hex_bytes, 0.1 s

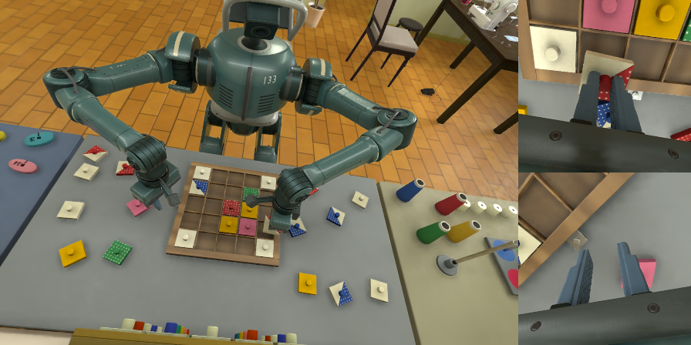R -167 635 320, 0 100 0, -56 0 -83, 28. L 146 640 279, 0 100 1, 17 -1 98, 13. Base. Camera 704, 13 81 57, 99 -16 0

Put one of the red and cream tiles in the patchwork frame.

72D86680380E800880BE98C673A7FF80780B7CBFFF800800800
